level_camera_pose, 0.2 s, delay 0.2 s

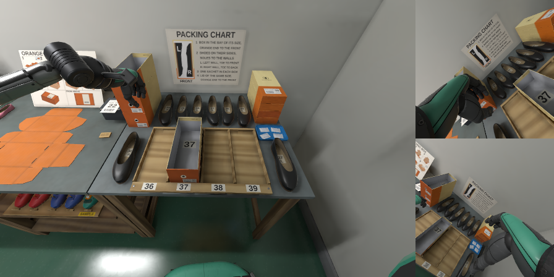R 96 -74 367, 0 100 0, -8 0 100, 96, tips 15 -12 123, 21 106 124, 4 106 125, -13 107 122, -28 104 102. L -229 280 457, 0 97 26, -20 25 -95, 26, tips 15 -26 125, 20 -68 126, 4 -67 125, -12 -68 122, -28 -70 109. Base. Head -5 41. Camera 539, 0 71 70, 100 -1 0
R524481342500600500492500600096t500500500i500500500m500500500r500500500l500500500 L443570364500597526480525405026t500500500i500500500m500500500r500500500l500500500 B500500500 E500500

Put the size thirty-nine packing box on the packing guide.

L425558385500597526480526405026l500501500
